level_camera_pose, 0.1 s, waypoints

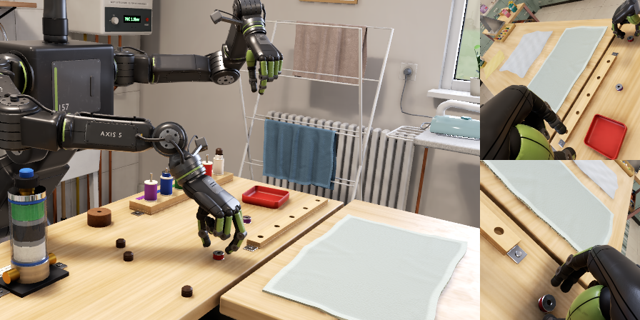R -14 443 1000, 0 100 0, 93 0 -37, 34, tips 15 22 124, 24 71 125, 7 72 125, -10 40 66, -22 39 59. L 58 194 1418, 0 100 0, -50 0 87, 8, tips 15 -30 125, 16 -64 126, 6 -43 74, -10 -40 66, -21 -39 59. Base. Camera 476, 2 26 96, 100 -6 0
R496611500500600500593500463034t500500500i500500500m500500500r500500500l500500500 L515548604500600500450500587008t500500500i500500500m500500500r500500500l500500500 B500500500

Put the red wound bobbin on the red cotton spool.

R496615500501600500593499464026t500503500i500494500m500495500r500500499l501500500 L515548605499600500450500587008i499499499r500500499l500500499
